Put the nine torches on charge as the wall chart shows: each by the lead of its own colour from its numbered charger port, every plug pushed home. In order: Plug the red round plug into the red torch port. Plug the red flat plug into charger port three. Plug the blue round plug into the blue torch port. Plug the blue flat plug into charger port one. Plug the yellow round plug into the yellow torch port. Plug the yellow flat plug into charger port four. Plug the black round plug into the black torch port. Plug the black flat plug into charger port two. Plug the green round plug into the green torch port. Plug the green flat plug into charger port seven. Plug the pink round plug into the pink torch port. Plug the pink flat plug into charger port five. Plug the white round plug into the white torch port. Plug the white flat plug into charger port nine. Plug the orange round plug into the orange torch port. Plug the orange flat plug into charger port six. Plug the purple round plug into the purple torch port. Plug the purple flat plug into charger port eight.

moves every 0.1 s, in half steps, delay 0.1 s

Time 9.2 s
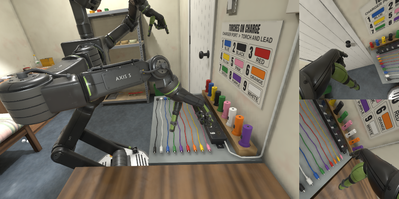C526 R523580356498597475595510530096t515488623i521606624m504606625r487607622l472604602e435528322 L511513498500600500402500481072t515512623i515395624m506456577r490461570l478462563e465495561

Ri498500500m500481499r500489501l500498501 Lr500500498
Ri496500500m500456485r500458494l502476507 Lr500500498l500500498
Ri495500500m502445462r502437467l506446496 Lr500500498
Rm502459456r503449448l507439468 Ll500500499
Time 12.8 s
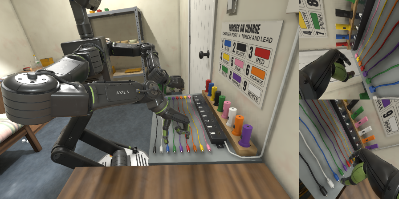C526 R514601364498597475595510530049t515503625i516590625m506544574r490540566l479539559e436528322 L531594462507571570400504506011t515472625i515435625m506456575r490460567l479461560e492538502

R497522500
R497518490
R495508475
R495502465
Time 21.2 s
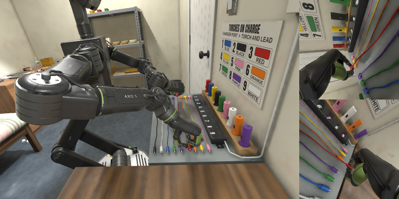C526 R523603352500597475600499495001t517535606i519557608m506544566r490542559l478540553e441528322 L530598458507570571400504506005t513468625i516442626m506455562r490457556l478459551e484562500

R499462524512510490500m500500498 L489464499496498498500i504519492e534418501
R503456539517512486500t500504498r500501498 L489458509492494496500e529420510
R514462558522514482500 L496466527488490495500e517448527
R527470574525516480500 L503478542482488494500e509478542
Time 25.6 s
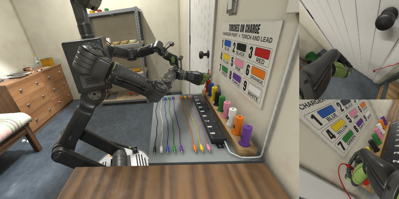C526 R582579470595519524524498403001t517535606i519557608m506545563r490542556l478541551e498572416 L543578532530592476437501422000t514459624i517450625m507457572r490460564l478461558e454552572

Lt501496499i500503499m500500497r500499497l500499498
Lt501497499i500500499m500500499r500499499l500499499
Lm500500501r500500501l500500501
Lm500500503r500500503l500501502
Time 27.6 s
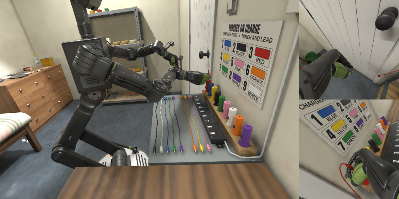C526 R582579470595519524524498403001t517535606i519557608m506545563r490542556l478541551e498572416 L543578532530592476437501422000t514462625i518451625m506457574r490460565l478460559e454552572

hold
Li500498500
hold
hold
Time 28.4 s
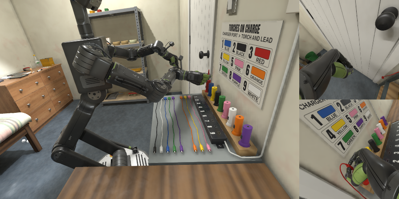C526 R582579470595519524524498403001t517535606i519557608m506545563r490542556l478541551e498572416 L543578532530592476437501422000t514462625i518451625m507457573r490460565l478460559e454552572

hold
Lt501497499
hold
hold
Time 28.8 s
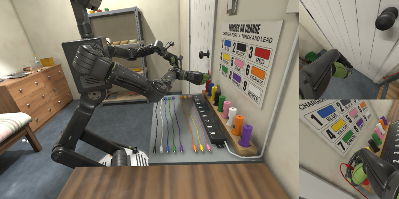C526 R582579470595519524524498403001t517535606i519557608m506545563r490542556l478541551e498572416 L543578532530592476437501422000t514462625i518451625m507457573r490460565l478460559e454552572

Lt500496499
Lr500500499
Ll501500499
hold
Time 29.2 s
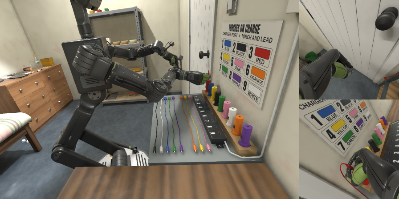C526 R582579470595519524524498403001t517535606i519557608m506545563r490542556l478541551e498572416 L543578532530592476437501422000t514462625i518451625m507457573r490459565l478460559e454552572

Lt501497499
hold
hold
hold
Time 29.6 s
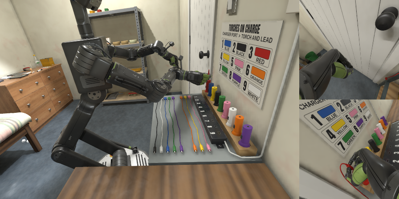C526 R582579470595519524524498403001t517535606i519557608m506545563r490542556l478541551e498572416 L543578532530592476437501422000t514462625i518451625m507457573r490460564l479460558e454552572

Lt500496499
Lm500500499
hold
hold
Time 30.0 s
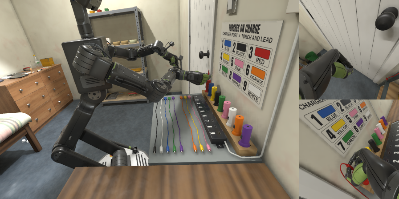C526 R582579470595519524524498403001t517535606i519557608m506545563r490542556l478541551e498572416 L543578532530592476437501422000t514462625i518451625m507457572r490460564l479460558e454552572

hold
hold
hold
hold
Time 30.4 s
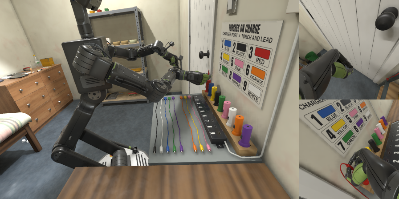C526 R582579470595519524524498403001t517535606i519557608m506545563r490542556l478541551e498572416 L543578532530592476437501422000t514462625i518451625m507457572r490460564l479460558e454552572

hold
hold
hold
hold
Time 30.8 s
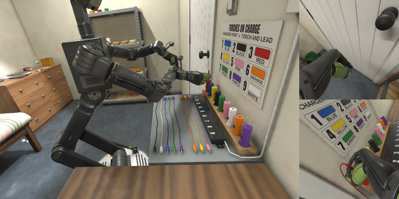C526 R582579470595519524524498403001t517535606i519557608m506545563r490542556l478541551e498572416 L543578532530592476437501422000t514462625i518451625m507457572r490460564l479460558e454552572

hold
hold
hold
Lt501497498i500498500
hold
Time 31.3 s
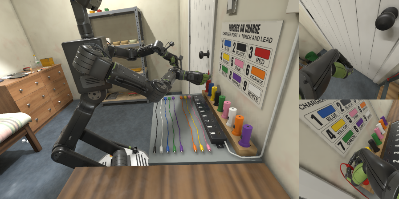C526 R582579470595519524524498403001t517535606i519557608m506545563r490542556l478541551e498572416 L543578532530592476437501422000t514462624i518451625m507457572r490460564l479460558e454552572

hold
Lt500495499i500500499m500500499r500500498l500500499
R497496497 Lt500497499i500498500r500500499
R496492498 Lt500505500i499488502m500500501r500500501l500500501
R494484499499500498500 Lt500515500i498478502m500500503r500500502
R493476498 Lt500517500i498476501r500500502l500500502
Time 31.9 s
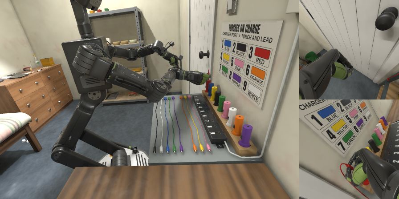C526 R582578470595519524525498403001t517535606i519557608m506545563r490542556l478541551e498572416 L543578532530592476437501422000t514463624i518450625m507457571r490460564l479460557e454552572

R490466498499500498500 Lt501512500i499485498
R487458500497500497500 Li499494499r500500501
R486448501495500497500 Lt501501500
R484440503495500497500
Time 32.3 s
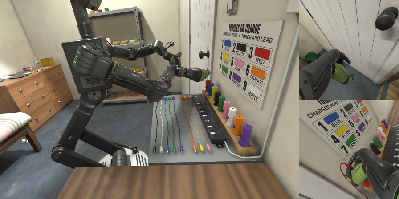C526 R580572470595518524525496403001t517535606i519557608m506545563r490542556l478541551e499571415 L543578532530592476437501422021t514479624i516428626m507457574r490460566l478461559e454552572

R481432502495500497500e503494503 Lt500499500i500501499
R477424503493498495500e505490503
R474414503492498494500e513478503
R473404504494500492500e519466505 Lt500499500i499501500
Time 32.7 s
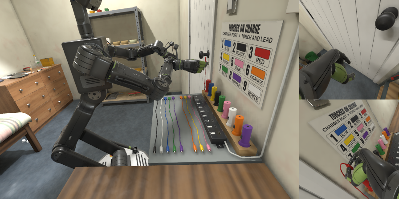C526 R576558472596517523525491404001t517535606i519557608m506545563r490542556l478541551e500568415 L543578532530592476437501422021t515478624i516429625m507457574r490460566l478461559e454552572

R471400506492500494500e520462509
R471398506492498494500e520458512
R470396504492498494500e520454512 L499498493499498498500
R470398504492500494500e519452513 L499500483498496494500
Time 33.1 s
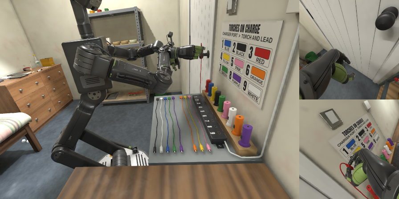C526 R570537473596514523526484405001t517535606i519557608m506545563r490542556l478541551e505561416 L543578532530592476437501422020t515478624i515429625m507457574r490460566l478461559e454552572

R473402504492500494500e516452516 L498504466495494491500
R474408503494500492500e514452514 L498510447491490486500
R476418502495500494500e511454514 L498514434490486482500
R478428502493500495500t501504498i500497499e509460511 L497516430489484480500
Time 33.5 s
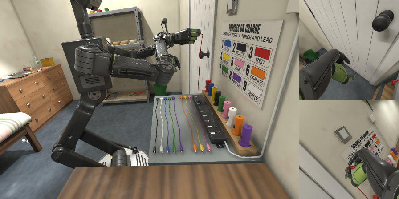C526 R565517475597511523525477406000t517537606i519555607m506545563r490542556l478541551e508550419 L544580526537589474441501419020t515477624i515429625m507457574r490460566l478461559e456555570

R481436502495498497500t500503498i500497499r500501500e506466511 L497514427488486479500
R483446501495498497500t500502502i500498502m500498511r500498510l501498509e506466508 L499516426488486479500
R487454500e504474507 L498516429488484479500
R489464499497500497500t500502502e502480506 L498516432489484480500
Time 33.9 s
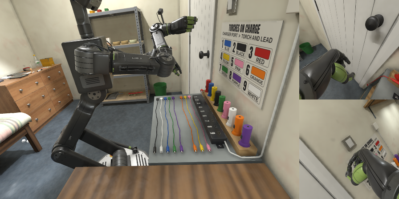C526 R561503476597510524525472407000t518540605i519552606m506544566r490542558l478540553e510542421 L544583511553580471450502413020t515477624i515429625m507457574r490460566l478461559e460563561

R492474499t500501499i500499499 L499510449493488485500
Rt500502498i500497498m500500498r500500499l500500499 L500504474496496493500
Rt500502498m500500497r500500497l500500497
Rm500500497
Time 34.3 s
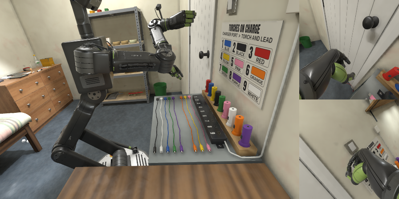C526 R559498476597509524525471408000t517540606i519552608m506543574r490540566l479539560e511539422 L544586501563572472458501409020t515477624i515429625m507457574r490460566l478461559e463570553

Rm500500497r500500497l501500497
Rr500501498l501501498
Rm500500498r500501498
hold
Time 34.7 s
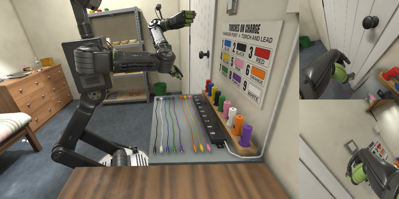C526 R559498476597509524525471408000t517540606i519551607m507543570r490541562l479540556e511539422 L544586501563572471457501410020t515477624i515429625m507457574r490460566l478461559e463570554

hold
B502504506
B505513518
B508524533
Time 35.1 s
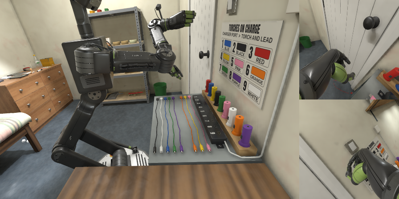C526 R559498478596509525526471408000t517540606i519551607m507543569r490541561l479540555e511539423 L544585503563572472458501409020t515477624i515429625m507457574r490460566l478461559e462570554

R497498513 L499500508 B511534546
Rm500500499 B514543558
B516549566
Ri500498499 B517553572
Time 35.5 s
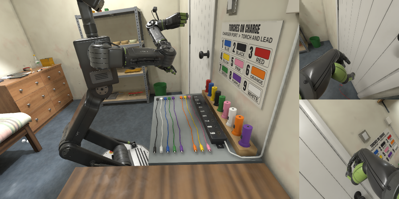C526 R556498516592509539540471413000t517540606i519551607m507543568r490541561l479540555e515539450 L537586538566572482472501404020t515477624i515429625m507457574r490460566l478461559e450570574

B517554574
Rt500501499 B517553573
B516550569
Ri501499499 B514545561
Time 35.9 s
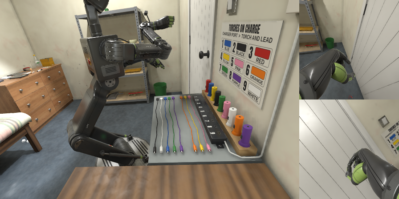C526 R540498569581509558557471424000t517540606i519551608m507543568r490541561l479540555e515539496 L517586587569572496494501400020t515477624i515429625m507457574r490460566l478461559e425570603

B512537550
B509528538
B506517524
B503506510
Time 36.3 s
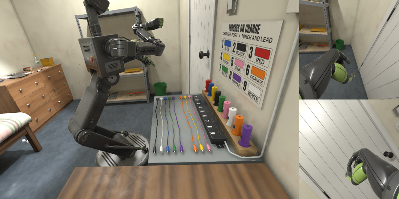C526 R524498601573509568567470432000t517540606i520552607m507543568r490541561l479540555e509539528 L499586615569572506507501400020t515477624i515429625m507457574r490460566l478461559e404570620

B506501508
Ri500498499 B514500516
Rt501502499 B525501529
B534503540
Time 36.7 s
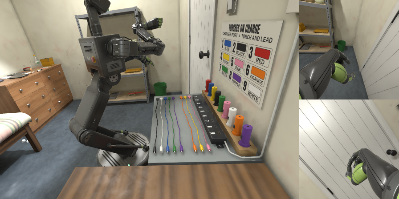C526 R523497607570509571570471435000t517540606i520552607m507543568r490541561l479540555e510539535 L497585620569572509511502401020t515477624i515429625m507457574r490460566l478461559e401570623

B542504549
B548505556
B552505561
B554506564
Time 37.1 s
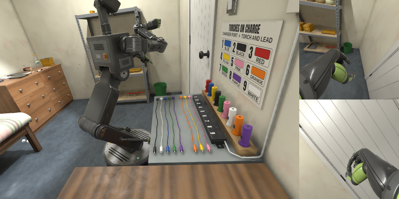C526 R520498639558509581579471447000t518540606i520551607m507543568r490541561l479540555e516539562 L492586648566572519527501404020t515477624i515429625m507457574r490460566l478461559e396570633

B554506565
B553506563
B550505559
B545505553
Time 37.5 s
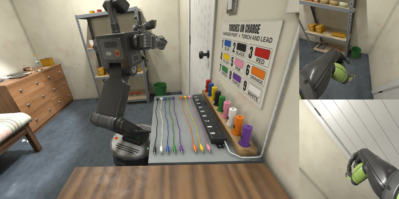C526 R508498675542509590588471462000t518540606i520551607m507543568r490541561l479540555e520539599 L479586679562572531544501410020t515477624i515429625m507457574r490460566l478461559e388570646

B537504545
B529503535
B520501525
B511500513
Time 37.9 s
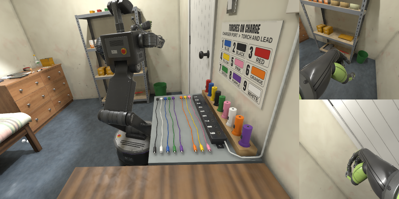C526 R496498698530509595592471474000t518540606i520551607m507543568r490541561l479540555e517539626 L468586697557572539555501417020t515477624i515429625m507457574r490460566l478461559e380570654

hold
hold
hold
hold
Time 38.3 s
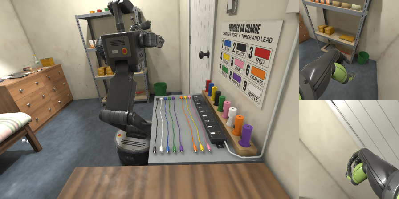C526 R495497699529509595592471475000t518540606i520551607m507543568r490541561l479540555e517539630 L466585699557572540556501417020t515477624i515429625m507457574r490460566l478461559e379570655

hold
hold
hold
hold
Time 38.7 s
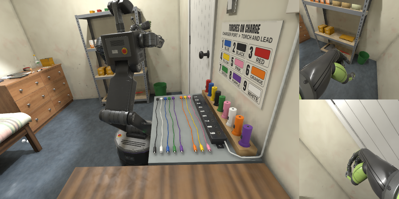C526 R495498700529509595592471475000t518540606i520551607m507543568r490541561l479540555e517539630 L466586699557572539556501417020t515477624i515429625m507457574r490460566l478461559e380570655

R515512496497500500500i500499500
R533530496494498499500t500497501i500504501m500500502r500500501l500500501
R556552496490498500500t499490501i498513501m500500505r500499503l500499502
R572568493487498500500t499486500i498517500m500500506r500499505l500498503
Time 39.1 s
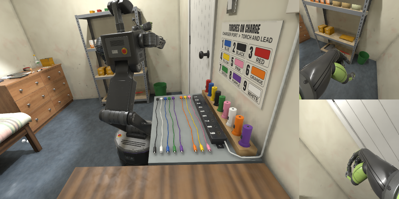C526 R500502699528512595592470477000t518538606i520554608m507543569r490541562l479540556e520541629 L466586699557572539556501417020t515477624i515429625m507457574r490460566l478461559e380570655

R579576492486496501500t499487501i497514500r500499503l500499503e567548458
R579578492486496501500i499507500r500500502e572540452
R579578492484496500500t500497500i499502500
R579578495484496500500
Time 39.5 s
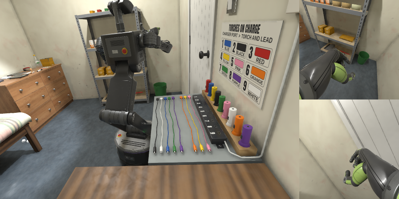C526 R516520698526522594593468482017t517524607i517570608m507543574r490540566l479539559e534551620 L467586699557572539556501417020t515477624i515429625m507457574r490460566l478461559e379570655

R579576495484496500500
R577576493484496500500
R577578493484498500500e551522440
R576580492484498500500e547514441
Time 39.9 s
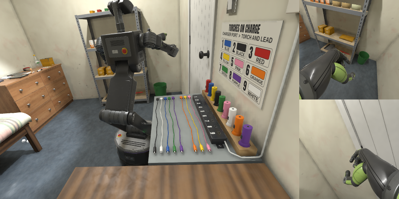C526 R533537697523533592594466489017t517524606i517570608m507543574r490540566l479539559e546559607 L467586699557572539556501417020t515477624i515429625m507457574r490460566l478461559e379570655

R567582487484496500500e540516441
R554586481483496501500e533518442
R536592471482496500500e525520446
R521594462482496500500e521520447
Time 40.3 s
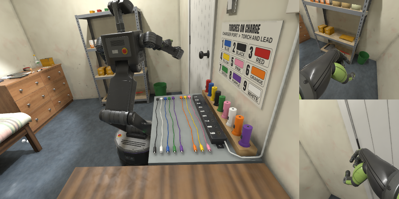C526 R546556694520544587594466495017t517524606i517570608m507543574r490540566l479539559e554563594 L467586699557572539556501417020t515477624i515429625m507457574r490460566l478461559e379570655

R513598459480496501500e518520449
R513598459479496499500e515516452
R513600459479494499500e512514454
R513598459480494501500e510512456
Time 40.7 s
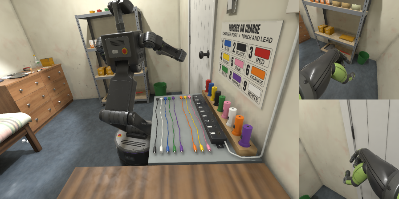C526 R550579685518557580594466504017t517524606i517570608m507543574r490540566l479539559e558567583 L467585699557572539556501417020t515477624i515429625m507457574r490460566l478461559e380570655

R513600459480496501500e507512461
R513598459479496499500e505512465
R513600459479496499500e503510466
R513600459480496501500e501510470
